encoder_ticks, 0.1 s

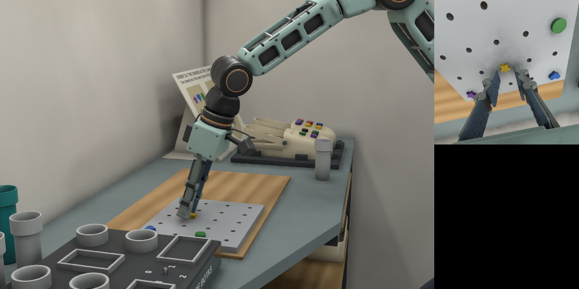R joints -31 36 -3 88 -11 41 37, 601 262 47, 32 -1 -95, 1 100 0, 30. Torso joints 234. Base. Camera 258 1241 401, 27 -94 -21, -96 -28 0
1697,2460,2011,3046,1922,2509,2465,30,234,0,0,2048

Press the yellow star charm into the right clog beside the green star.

1699,2459,2013,3048,1924,2505,2464,30,234,0,0,2048
